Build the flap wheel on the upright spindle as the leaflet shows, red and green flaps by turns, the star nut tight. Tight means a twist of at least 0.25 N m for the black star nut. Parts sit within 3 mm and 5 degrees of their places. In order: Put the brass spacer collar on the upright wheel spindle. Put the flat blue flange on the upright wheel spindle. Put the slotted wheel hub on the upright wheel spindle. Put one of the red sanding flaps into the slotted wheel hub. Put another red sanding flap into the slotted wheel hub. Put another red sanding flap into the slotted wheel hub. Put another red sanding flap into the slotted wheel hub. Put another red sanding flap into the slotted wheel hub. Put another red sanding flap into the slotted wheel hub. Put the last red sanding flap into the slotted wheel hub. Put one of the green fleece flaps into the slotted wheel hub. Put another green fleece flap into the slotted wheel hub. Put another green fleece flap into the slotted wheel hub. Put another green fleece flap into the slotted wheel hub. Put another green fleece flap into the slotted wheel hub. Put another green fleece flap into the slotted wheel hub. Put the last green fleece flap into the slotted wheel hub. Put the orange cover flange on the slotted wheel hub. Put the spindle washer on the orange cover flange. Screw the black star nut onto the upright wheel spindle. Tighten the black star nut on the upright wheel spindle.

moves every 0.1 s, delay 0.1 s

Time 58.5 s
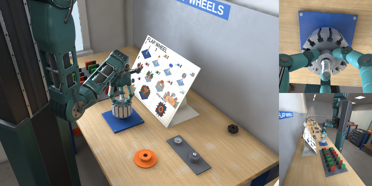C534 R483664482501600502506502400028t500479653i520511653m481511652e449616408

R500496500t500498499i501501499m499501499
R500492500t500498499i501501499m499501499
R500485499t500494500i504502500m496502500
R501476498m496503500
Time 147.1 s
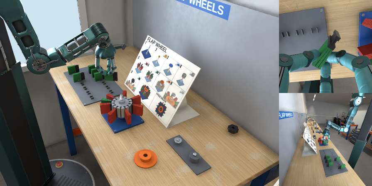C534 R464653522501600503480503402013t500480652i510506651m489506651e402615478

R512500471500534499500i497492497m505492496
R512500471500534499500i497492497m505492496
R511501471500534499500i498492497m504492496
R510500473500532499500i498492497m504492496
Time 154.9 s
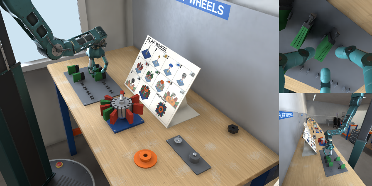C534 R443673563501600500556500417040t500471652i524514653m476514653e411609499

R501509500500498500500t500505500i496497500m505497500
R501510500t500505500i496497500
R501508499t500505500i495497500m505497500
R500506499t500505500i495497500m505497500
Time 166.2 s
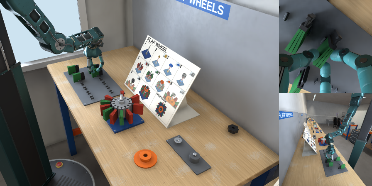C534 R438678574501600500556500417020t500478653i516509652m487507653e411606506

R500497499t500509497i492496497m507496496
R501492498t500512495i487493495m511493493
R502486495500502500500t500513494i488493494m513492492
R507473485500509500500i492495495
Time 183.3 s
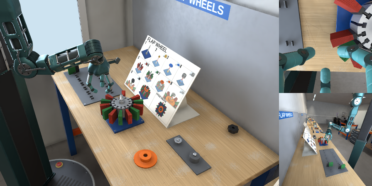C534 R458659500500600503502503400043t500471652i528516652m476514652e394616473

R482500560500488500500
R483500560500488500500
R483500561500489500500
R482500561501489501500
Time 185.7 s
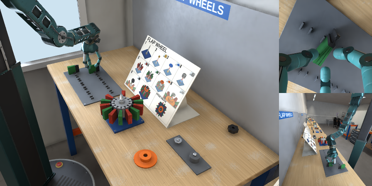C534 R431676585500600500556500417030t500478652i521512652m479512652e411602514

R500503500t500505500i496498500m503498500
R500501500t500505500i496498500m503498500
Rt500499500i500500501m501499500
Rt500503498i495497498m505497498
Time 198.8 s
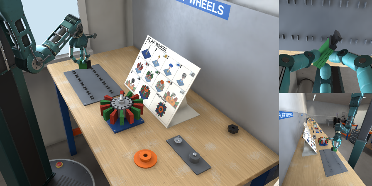C534 R428653551499600503501503400016t500481653i512507650m487508650e394615480

R541500449500528499500i496493497m503493498
R541501449500527499500i496493497m503493497
R541501450500527499500i496492497m503493497
R541501450500527499500i497492497m503493497
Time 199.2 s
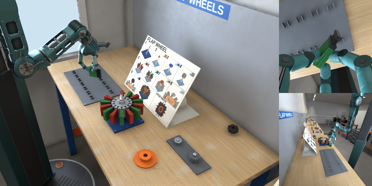C534 R445653530501600504462504408016t500481653i512507650m487508650e389616473

R542500449500528499500i497492497m503493497
R541500449499528499500t500514493i497492497m502492497
R540500451499526498500i497492497m502492498
R534501459499522498500i497492497m502492498
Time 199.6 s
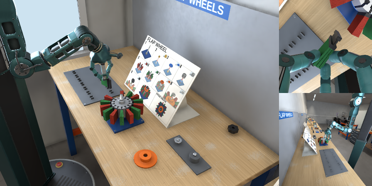C534 R462653510503600504430505429016t500481652i513507651m487508650e388616473

R527501468499518499500i498492497m502492498
R516501481499511499500i498492497m502492498
R508501491500505499500i498492497m502492498
R502502498i498492498m502492498
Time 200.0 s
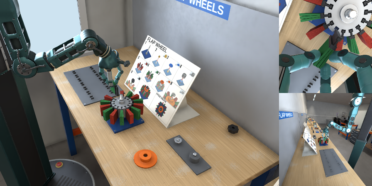C534 R472653499505600503416506446016t500481652i513507650m487508650e392616474

R500502499i498492498m502492498
R499501500499500500500i498492498m502492498
Ri498492498m502492498
Ri498492497m502492497
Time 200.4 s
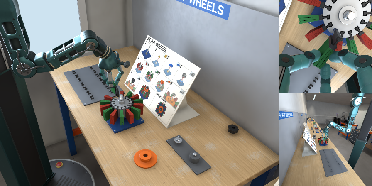C534 R472653498505600503416506446016t500481652i513507651m487508650e392616474

Ri498492497m502492498
R501500500t500514493i498492497m501492498
R502501500500500502500i498492498m501492498
R503502499500499504500i498492498m502492498
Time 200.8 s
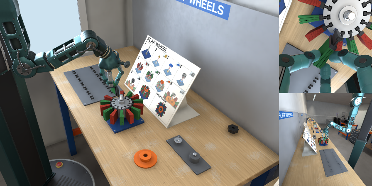C534 R472654498505600503416506446016t500482652i513507650m487508650e392616474

R502503499i498492498m502492498
R501504500500500501500i498492498m502492498
R500505500i498492498m502492498
R499504500i498492498m502492498
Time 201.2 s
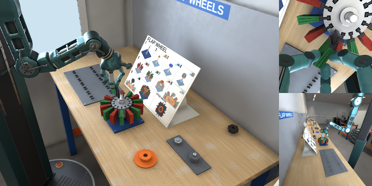C534 R473655498501600503416503446016t500482652i513507651m487508650e395616474

R500504500i498492497m502492497
R500504500i498492497m502492497
Ri498492497m501492498
R500501500i498492498m501492498
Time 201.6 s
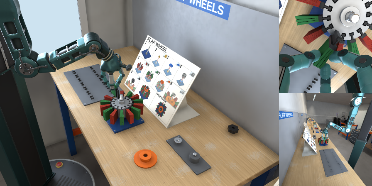C534 R473657498502600503416503446016t500482652i513507650m487508650e394616474

Ri498492498m501492498
Ri498492498m501492498
Ri498492497m501492498
R499502500i498492497m501492498
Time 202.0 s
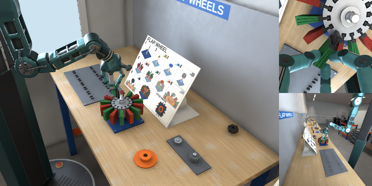C534 R473657498502600503416503446016t500482652i513507651m487508650e394616474

R499506500499499500500i498492497m501492498
R499511500i498492498m501492498
R500514500i498492498m502492498
R500516500i498492498m502492498
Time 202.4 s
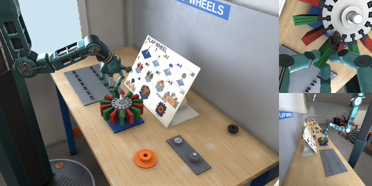C534 R472660498501600502416502445016t500482652i513507650m487508650e394616474

R500516500i498492498m502492498
R499513500i498492498m502492498
R499509500500499500500i498492498m502492498
Ri498492497m502492498
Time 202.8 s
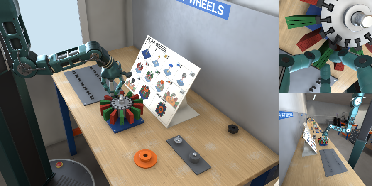C534 R472666498501600502416502445016t500482652i513507651m487508650e393616474

Ri498492497m502492498
R500500500i498492498m502492498
Ri498492498m502492498
Rt500511495i498495498m502495498
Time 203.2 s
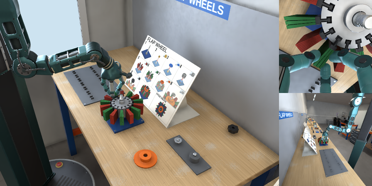C534 R472667498501600502417502444016t500482652i513507651m487508651e392616474

Rt500504498i499498499m500498499
R501500501t500499500i501500500m499500500
R502500501t500499500i501501500m499501500
R502499501t500499500i502501500m498501500
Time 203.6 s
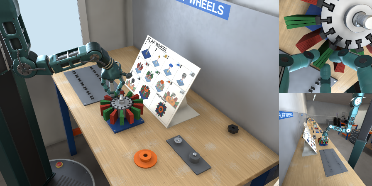C534 R472667498501600502417502444018t500479653i513508651m486508650e393616474

R502493500t500499499i503501500m497502500
R502486497500501500500t500495500i506504501m494503501
R506478488500503500500t500488499i513508501m489506501
R511474476500506500500t500485500i517510501m485509502
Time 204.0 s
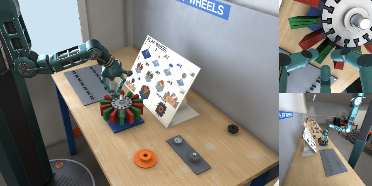C534 R473663497501600502416502445028t500475653i518510651m482511651e393616474

R518480461500510500500t500485500i516509501m484509501
R523490450500514501500
R526497443499515501500
R527499441499515500500
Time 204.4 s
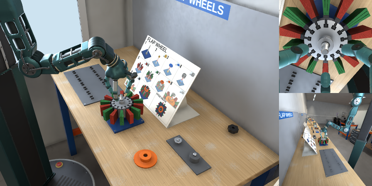C534 R481656481501600502409502459065t500459652i535520652m465520652e399615473

R526500441499516500500
R526500441499516500500
R527500441499516500500
R527501441499515500500
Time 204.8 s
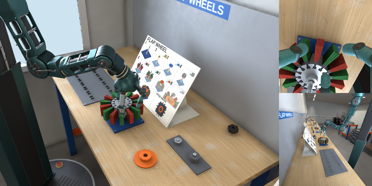C534 R493656456501600502402501481067t500458652i536521652m464521652e411613468

R527504442499515500500
R526509443499515501500
R524520448499514500500
R520529456499512500500
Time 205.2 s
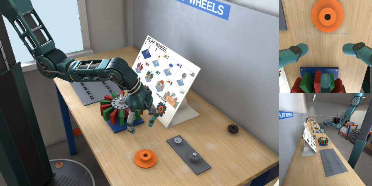C534 R504659432500600501400500502067t500458652i536521652m464521652e424607459

R513528471499508500500
R507519484498504499500
R502510495
R500504500
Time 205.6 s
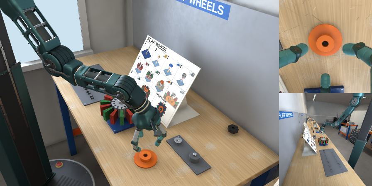C534 R509668421500600500401500512067t500458652i536521652m464521652e433601452

hold
R500501501500500500500
hold
hold
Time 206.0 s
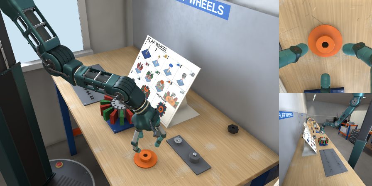C534 R509669421500600500401500513067t500458652i536521652m464521652e433601452

hold
R500505500e500506500
R500513500e500514500
R500521500e500521500
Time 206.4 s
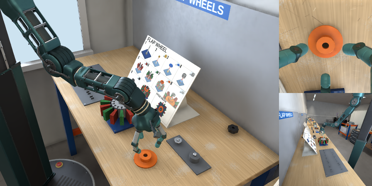C534 R509671421500600500401500513067t500458652i536521652m464521652e433602452

R500522500e500523500
R500519500e499521500
R500512500e500514500
hold
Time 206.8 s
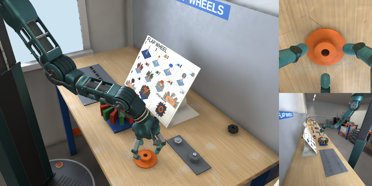C534 R509679421500600500401500512067t500458652i536521652m464521652e433610452

hold
hold
hold
hold
R500507500t500505500i496498500m504498500
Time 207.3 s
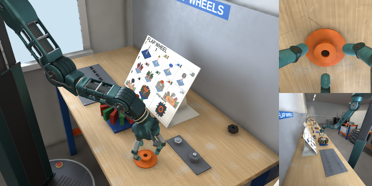C534 R509679421500600500401500513067t500458652i536521652m464521652e433612452

R500513501
R500516501t500505500i496498500m504498500
R500514500t500505500i496498500m504498500
R500509500t500505500i496498500m504498500
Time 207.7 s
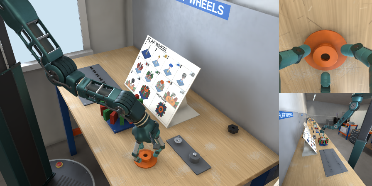C534 R509684422500600500401500512058t500463652i532519652m467519652e434611452

R501504500t500505500i496498500m504498500
R501501500t500505500i496498500m504498500
Rt500505500i496498500m504498500
Rt500505500i496498500m504498500
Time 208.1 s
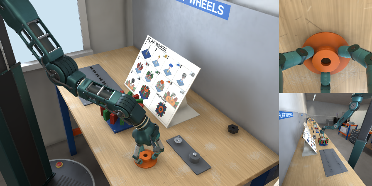C534 R510686421500600500401500513047t500469652i528516652m472516652e435610451

Rt500501500i496498500m504498500
Rt500501500i499500500m500500501
Rt500507497i492495497m507496497
Rt500514494i485491493m515491493
R500497500t500518493i479488490m520488490
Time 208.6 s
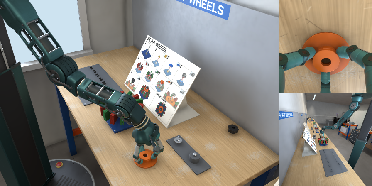C534 R510686422500600500401500513042t500472653i526515653m475515653e435610451

R499491502
R496478509500498500500
R493465518500495500500
R487455532500491500500
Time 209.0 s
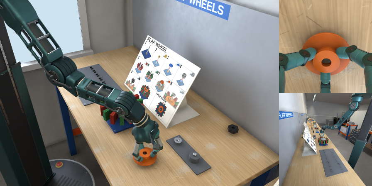C534 R509682423500600500401500512039t500474652i525514652m476514652e432612453

R482450544500488501500
R478449552500485501500
R477450556500484501500
R476460558501483501500
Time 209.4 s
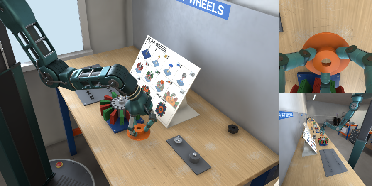C534 R502662439501600499400501496039t500474652i525514652m476514652e423619461

R477471558501483501500
R477485558501484502500
R477494557501484501500
R479499552501485501500
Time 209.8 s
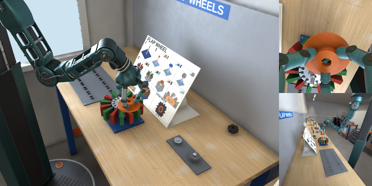C534 R492650463501600499404500473039t500474652i525514652m476514652e416622468

R482500544501487501500
R488500529501492501500
R494500515501496500500
R498500506500498500500
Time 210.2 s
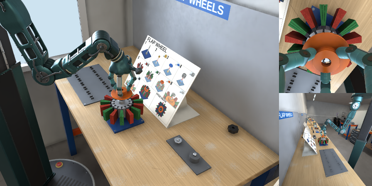C534 R484649480500600499410500456039t500474652i525514652m476514652e410624473

hold
hold
R500499500501500500500
hold
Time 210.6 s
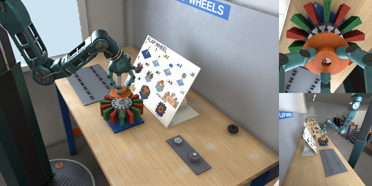C534 R483649482500600499411500454039t500474652i525514652m476514652e410624473

hold
R501503499
R502506499499500500500
R501508499
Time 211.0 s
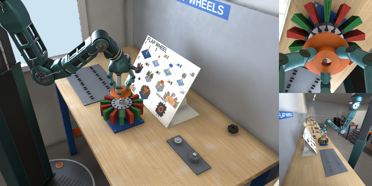C534 R483650482500600500411500454039t500474652i525514652m476514652e410624473

R500509500
R500510500
R500510500
R500510500
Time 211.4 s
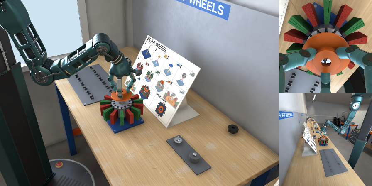C534 R484653482500600499411500454039t500474652i525514652m476514652e409624473

R500510500
R500510500
R500511500
R500510500
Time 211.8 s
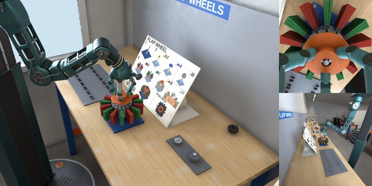C534 R484658482500600499411499454039t500474652i525514652m476514652e407625473

R500509500
R500508500
R500507500
hold
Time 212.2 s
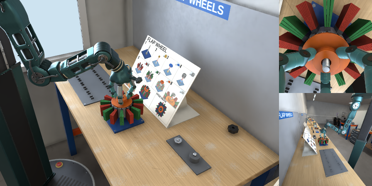C534 R484662482500600499411500454039t500474652i525514652m476514652e406625473

hold
Rt500512496i485491494m515492494
Rt500504498i495497498m505497498
R500500500t500499500i501500500m499500500
R500498500t500499500
R500494500t500499500i501501500m499501500
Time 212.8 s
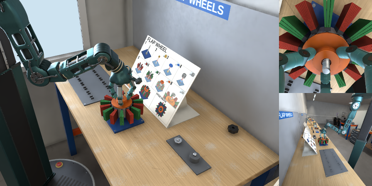C534 R484662482500600499411500454041t500472652i526515652m475515652e405625473

R500488500t500498500i502501500m498501500
R499480500t500495500i504502500m496502500
R497475501t500495500
R489478504500498500500t500496500i502501500
